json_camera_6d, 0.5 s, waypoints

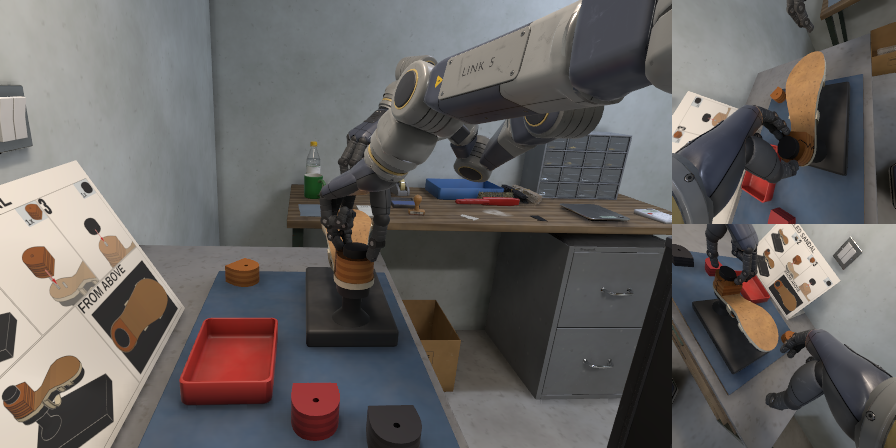R 67 -90 855, -4 95 30, -84 13 -52, 69, tips 15 5 125, 24 89 125, 6 89 125, -10 40 67, -21 39 60. L 31 31 617, -4 95 30, 67 25 -70, 43, tips 15 -18 124, 24 -75 125, 6 -76 125, -10 -40 66, -22 -39 60. Base. Camera 1252, 4 -95 -31
{"right": {"position": [0.067, -0.090, 0.855], "rotation": [0.535, 0.277, -0.798, -0.844, 0.126, -0.522], "gripper": 0.069, "thumb": [0.015, 0.005, 0.125], "index": [0.024, 0.089, 0.125], "middle": [0.006, 0.089, 0.125], "ring": [-0.010, 0.040, 0.067], "little": [-0.021, 0.039, 0.060]}, "left": {"position": [0.031, 0.031, 0.617], "rotation": [0.745, -0.170, 0.644, 0.665, 0.251, -0.703], "gripper": 0.043, "thumb": [0.015, -0.018, 0.124], "index": [0.024, -0.075, 0.125], "middle": [0.006, -0.076, 0.125], "ring": [-0.010, -0.040, 0.066], "little": [-0.022, -0.039, 0.060]}, "base": [0.000, 0.000, 0.000]}

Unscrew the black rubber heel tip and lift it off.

{"right": {"position": [0.067, -0.090, 0.854], "rotation": [0.535, 0.277, -0.798, -0.844, 0.126, -0.522], "gripper": 0.069, "thumb": [0.015, 0.004, 0.125], "index": [0.024, 0.089, 0.125], "middle": [0.006, 0.088, 0.125], "ring": [-0.010, 0.040, 0.067], "little": [-0.021, 0.039, 0.060]}, "left": {"position": [0.029, 0.031, 0.617], "rotation": [0.998, 0.053, -0.028, -0.042, 0.302, -0.953], "gripper": 0.043, "thumb": [0.015, -0.018, 0.124], "index": [0.024, -0.075, 0.125], "middle": [0.006, -0.075, 0.125], "ring": [-0.010, -0.040, 0.065], "little": [-0.021, -0.039, 0.059]}, "base": [0.000, 0.000, 0.000]}
